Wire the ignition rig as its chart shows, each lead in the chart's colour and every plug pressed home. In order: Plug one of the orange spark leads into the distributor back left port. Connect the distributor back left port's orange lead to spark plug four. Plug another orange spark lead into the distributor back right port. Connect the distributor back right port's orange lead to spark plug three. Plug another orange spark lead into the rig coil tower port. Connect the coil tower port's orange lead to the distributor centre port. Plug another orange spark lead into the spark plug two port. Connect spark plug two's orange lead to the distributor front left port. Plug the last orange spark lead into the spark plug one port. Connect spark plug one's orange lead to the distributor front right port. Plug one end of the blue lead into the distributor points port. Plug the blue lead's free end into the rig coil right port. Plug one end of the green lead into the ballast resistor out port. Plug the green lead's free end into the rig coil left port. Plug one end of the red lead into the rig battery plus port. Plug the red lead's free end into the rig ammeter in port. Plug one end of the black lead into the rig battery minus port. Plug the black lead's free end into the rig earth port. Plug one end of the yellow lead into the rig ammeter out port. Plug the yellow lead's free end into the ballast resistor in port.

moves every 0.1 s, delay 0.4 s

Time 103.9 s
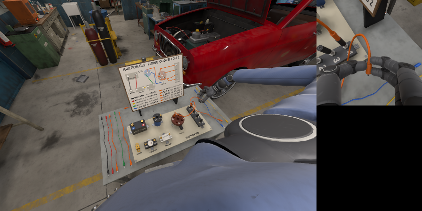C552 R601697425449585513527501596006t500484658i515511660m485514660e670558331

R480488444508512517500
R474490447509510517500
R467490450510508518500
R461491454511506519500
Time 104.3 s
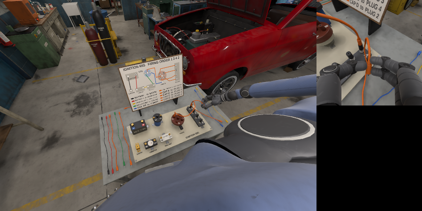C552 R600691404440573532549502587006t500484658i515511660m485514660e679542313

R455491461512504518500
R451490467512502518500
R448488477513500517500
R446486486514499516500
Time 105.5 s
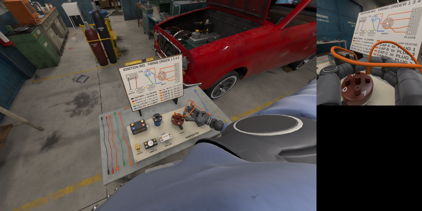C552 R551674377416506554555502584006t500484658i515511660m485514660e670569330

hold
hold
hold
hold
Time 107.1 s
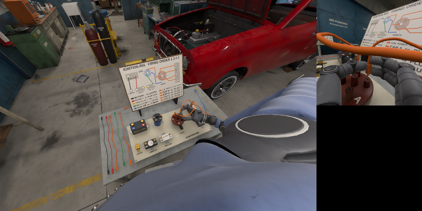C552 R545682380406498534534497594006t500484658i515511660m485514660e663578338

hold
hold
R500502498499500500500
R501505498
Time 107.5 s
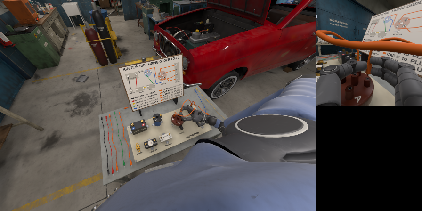C552 R545682380406498534534497594006t500484658i515511660m485514660e662579338

R499505499499500500500
R497503501
R496502501
R496501500
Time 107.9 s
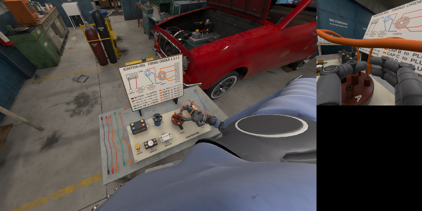C552 R545683380406498534534498594006t500484658i515511660m485514660e662580338

R497501499
R499501499
R500502499
R500503498
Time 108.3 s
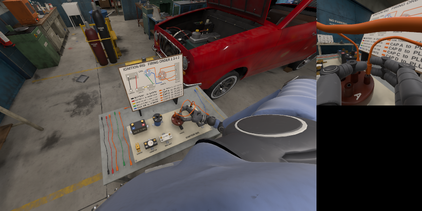C552 R545685380406498534534498594006t500484658i515511660m485514660e661581339

R500505498
R500506499
R499506499
R499506499
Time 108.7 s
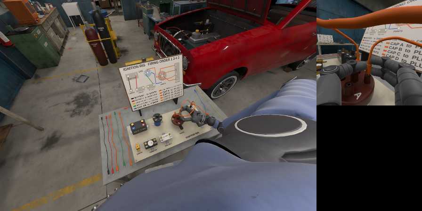C552 R544686381406498534534498594006t500484658i515511660m485514660e661582340

R501505498
R503503498
R502503498
R500503499
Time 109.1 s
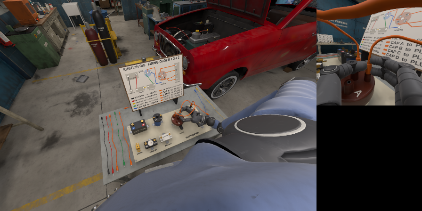C552 R544687381406498534534498594006t500484658i515511660m485514660e660584341

hold
hold
R500500498
R500498498
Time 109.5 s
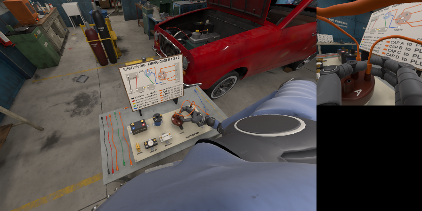C552 R545687381406498534534498594006t500484658i515511660m485514660e660584341

R500497498
hold
hold
R499498498t500514492i500488494m500488494
Rt500505496i500498497m500496497
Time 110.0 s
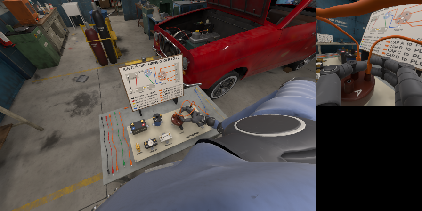C552 R545687381406499534534498594006t500484658i515511660m485514660e660584340

R500498498t500495501i500509500m500506500
Rt500491502i500512500m500509500
R500498498500500499500t500491502i500512500m500509500
Rt500495500i500507500
R499499499i500502500m500502500
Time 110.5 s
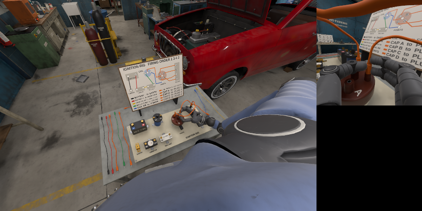C552 R544687380406498534534498594007t500483658i515512660m485515660e660584340

R501498498
R512494494500499500500
R527489487500497499500
R542486479499494497500
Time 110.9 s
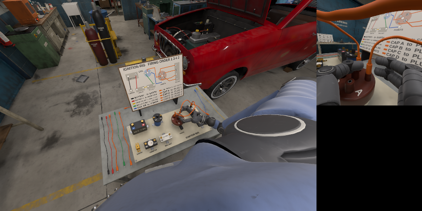C552 R545687380406499534534498594026t500475659i515524660m485524660e661583340

R551486473499491494500
R553490469499488491500
R552494470499487489500
R555496479499487486500
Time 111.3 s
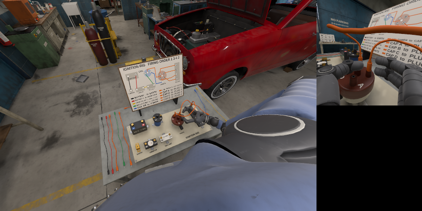C552 R552685376405500532532498595026t500475659i515523660m485524660e663580337

R557498489499488484500
R558498497499489483500e515459466
R558499503499490482500e512465469
R555501512499493481500
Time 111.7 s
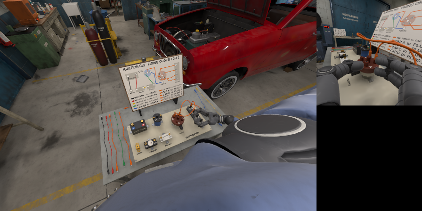C552 R573682365402513517517496599026t500475659i515523660m485524660e673561325

R553506520499495479500
R547510527499497479500
R542513533499499478500
R540515536499500478500
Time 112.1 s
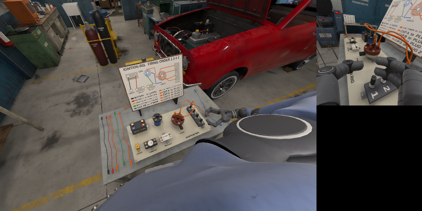C552 R597683364407536504502495600026t500475659i515523660m485524660e679544311

R537517536499500477500
R527523538499500478500
R517529538499500479500
R508529535499500483500
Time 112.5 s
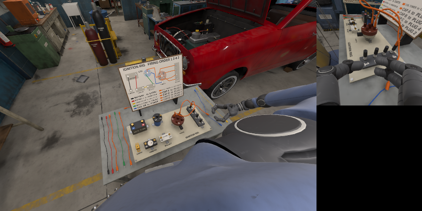C552 R617688375420560501498497600026t500475659i515523660m485524660e680536308

R504523527499500486500
R501513515
R500504504500500495500
hold
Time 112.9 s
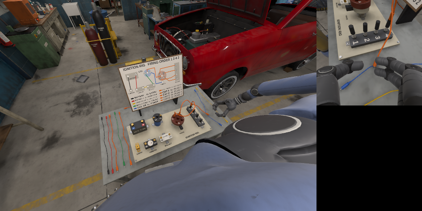C552 R628699391440580499498499600026t500475659i515523660m485524660e678540315

hold
hold
hold
hold
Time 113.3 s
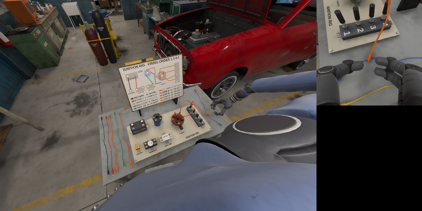C552 R630705396448585498498500600026t500475659i515523660m485524660e676546319

hold
R498499499
hold
hold
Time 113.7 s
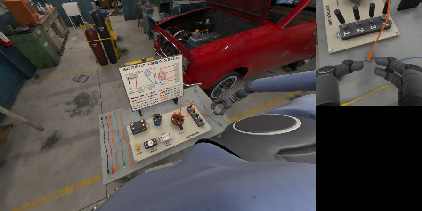C552 R630705396448586499498500600026t500475659i515523660m485524660e676546320

hold
R495504499500506498500
R489509498500512496500
R484514498500516494500
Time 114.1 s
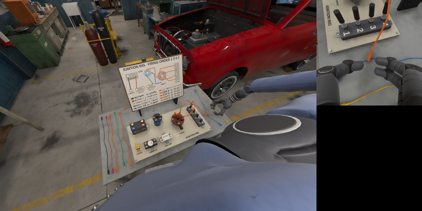C552 R629705396448586499498500600026t500475659i515523660m485524660e676546320

R483515497500517493500
R484516498500515493500
R487514499500512495500
R489514500500507497500
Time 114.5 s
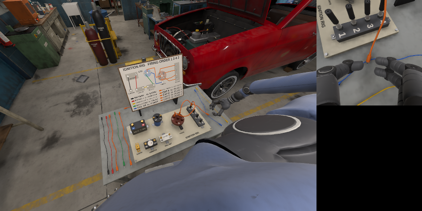C552 R626708396452587503508501600026t500475659i515523660m485524660e676546319

R492513500500503499500
R494511500
R496508500
R498503499
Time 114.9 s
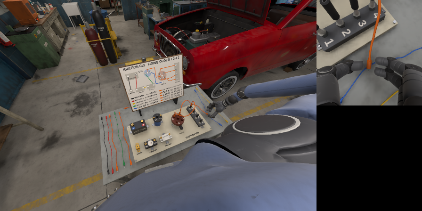C552 R621715397460591511528500596026t500475659i515523660m485524660e676548321

hold
hold
hold
hold
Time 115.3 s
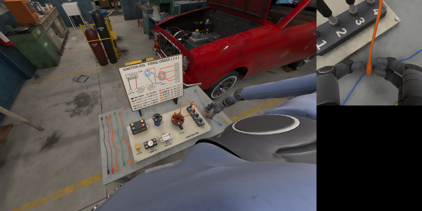C552 R619720397461591512529500596026t500475659i515523660m485524660e674552323

hold
R500500499t500506500i500496500m500495500
R501501499
Rt500505500i500496500m500495500
Rt500503500i500496500m500495500
Rt500502500i500496500m500495500
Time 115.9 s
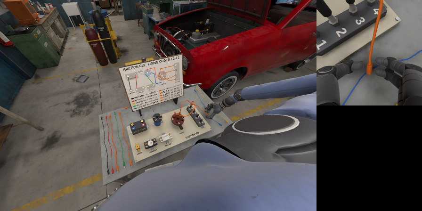C552 R619720397461591512529500596026t500475659i515523660m485523660e674552323

Rt500503500i500496500m500495500
Rt500504500i500496500m500495500
Rt500499500i500496501m500501500
Ri500495501m500501500
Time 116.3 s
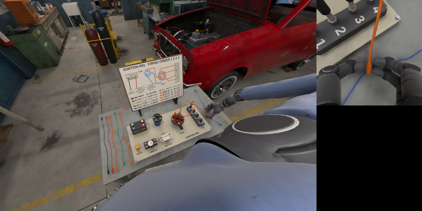C552 R619721397461591512529500596014t500481659i515518660m485517660e674553323

Rt500503498i500498499m500497499
Rt500509496i500496497m500492497
Rt500506497i500499498m500494498
Rt500504499m500496499
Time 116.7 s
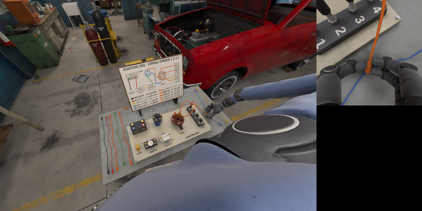C552 R619721397461591512529500596010t500482659i515514660m485515660e674553324

Rt500504498
Rm500496498
Rt500505498i500497499m500495498
hold
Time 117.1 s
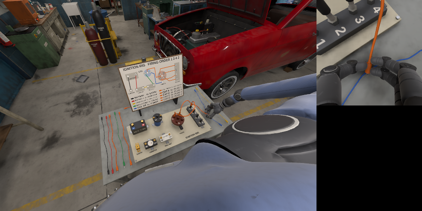C552 R619721397461591512529500596006t500484658i515512660m485513660e674553324

Rt500506497i500496498m500494497
R500496499
R500487499500499501500t500507496i500495497m500493497
R500476499501497503500
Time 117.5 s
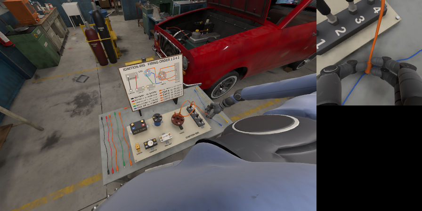C552 R619721397461591512529500596006t500484659i515513660m485513660e674553324

R497471501502491510500t500508495m500492496
R493473503502484517500
R491482505502480523500t500509495i500494497
R488491506501480526500
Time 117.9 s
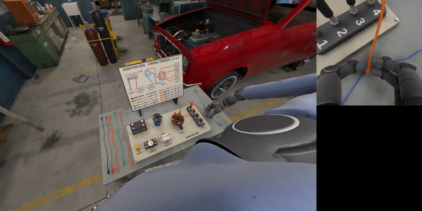C552 R619718397460591511528500596006t500484659i515512660m485513660e674552323

R485497506499481528500t500510494i500493496m500491495
R483497506497483528500
R480493505497488528500t500511493i500492496m500490495
R477489503497493528500
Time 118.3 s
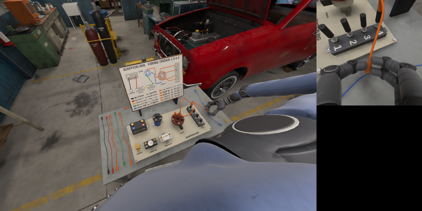C552 R616708399437578503506501600005t500485659i515512660m485513660e675550323

R481488499498497522500
R484490496498499516500t500512492i500492495m500489494
R488490497499500511500
R488492497499501510500t500513492i500491495m500488494
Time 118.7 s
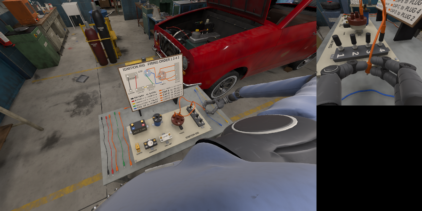C552 R609706401414549486485503599005t500485659i515512660m485513660e668567331

R489492498500502510500
R489492497500502509500t500514491i500490494
R490491497500503507500
R489490497500503507500t500515491m500487494
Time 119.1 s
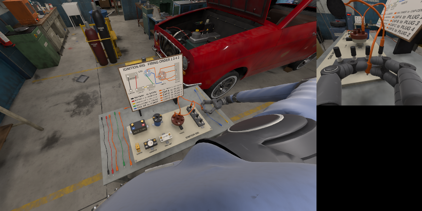C552 R602701401406530483482501598005t500485659i515512660m485513660e666577333

R489490495500503507500
R489489496500503506500t500516490i500489494m500486493
R489488496500504506500
R490487496500505505500t500516489i500488493m500485492e503515485
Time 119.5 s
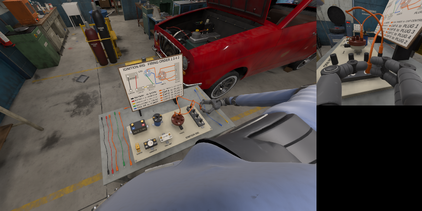C552 R598698400403519485485500599005t500485659i515512660m485513660e667583328

R490487495500505505500
R490486495500506505500
R489485494500507504500
R489485494500508504500
